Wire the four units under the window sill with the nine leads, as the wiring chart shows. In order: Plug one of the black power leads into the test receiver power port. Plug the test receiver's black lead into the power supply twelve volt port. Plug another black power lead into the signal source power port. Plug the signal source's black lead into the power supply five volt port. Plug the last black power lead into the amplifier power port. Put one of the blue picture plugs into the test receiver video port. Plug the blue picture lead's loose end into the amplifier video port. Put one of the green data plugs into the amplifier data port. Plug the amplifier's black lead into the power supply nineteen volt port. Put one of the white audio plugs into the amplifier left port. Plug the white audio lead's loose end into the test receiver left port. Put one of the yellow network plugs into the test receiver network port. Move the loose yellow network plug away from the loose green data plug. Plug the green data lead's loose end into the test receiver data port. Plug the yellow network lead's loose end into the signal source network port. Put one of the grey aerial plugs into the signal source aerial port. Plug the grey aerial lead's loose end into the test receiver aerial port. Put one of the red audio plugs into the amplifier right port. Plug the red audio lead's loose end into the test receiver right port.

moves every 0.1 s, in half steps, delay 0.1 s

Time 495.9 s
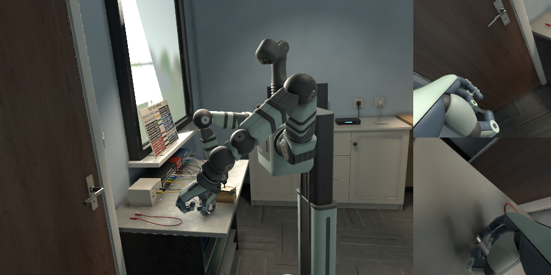C514 R487685584497598520420509441012t514522591i514557591m505536562r492533556e491568591 L482609451500599517600500498013t514479591i514442592m506463562r492466556e565527462

Rt501504500i501495500
hold
Rt500504500i500495500
Ri500495500
Ri501495500
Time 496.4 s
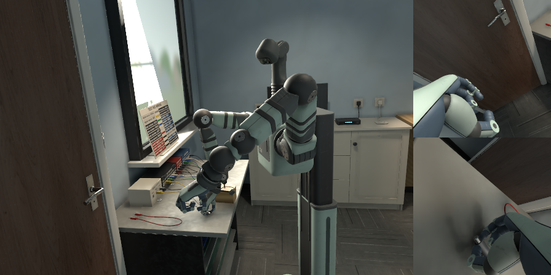C514 R487685584497598520420509441005t515526591i515551592m505536562r492533556e491567591 L482609451500599517600500498013t514479591i514442592m506463562r492466556e565527462

Rt500502500i500497500
Rt500499499i500499499r500500499
Rt500502498i500497498m500500498r500500498
Rt501504497i501495497m500500497r500500497
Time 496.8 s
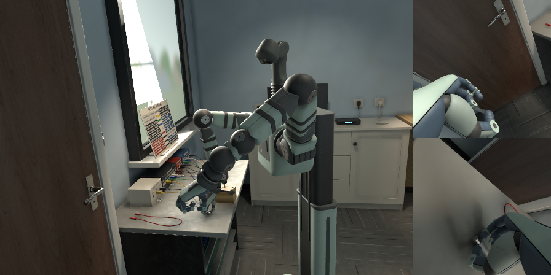C514 R487685584497598520420509441005t514526591i515550592m505536562r492533555e491567591 L482609451500599517600500498013t514479591i514442592m506463562r492466556e565527462

Ri501496498
Rt501505498i501495498m500500497r500500498
Rr500500498
Ri501494498m500500497r500500498
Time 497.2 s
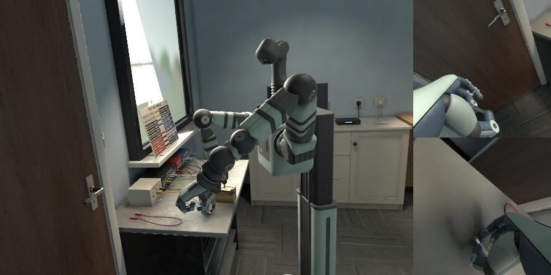C514 R487685584497598520420509441003t515527590i515549591m505536559r492534552e491567591 L482609451501599517600500498013t514479591i514442592m506463562r492466556e565527462

Rt500505498r500500498
Rt500506498m500500497r500500498
hold
Ri501494497m500500498r500500498
